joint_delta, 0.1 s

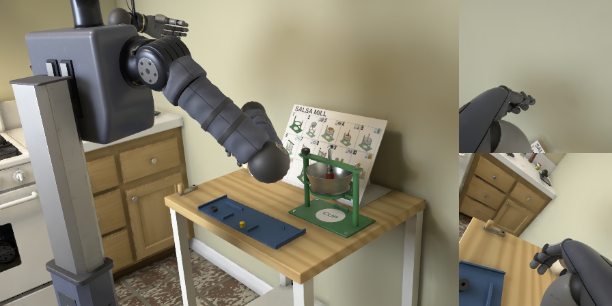R joints 9 47 -30 122 59 -53 -18, 421 -135 195, 10 16 -98, 53 83 19, 54, tips 15 12 125, 24 81 125, 7 81 126, -10 41 66, -22 39 59. L joints 56 38 -27 139 32 -91 133, 516 115 610, 59 -79 -19, -77 -62 16, 96, tips 15 12 123, 21 -106 124, 4 -106 125, -13 -107 122, -28 -104 102. Torso joints 918. Base. Camera -670 -989 693, 74 59 -33, 60 -79 -8

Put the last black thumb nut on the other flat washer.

R514457435472462479468501t500500500i500500500m500500500r500500500l501500500 L500500500500500501500500t500500500 B500500500
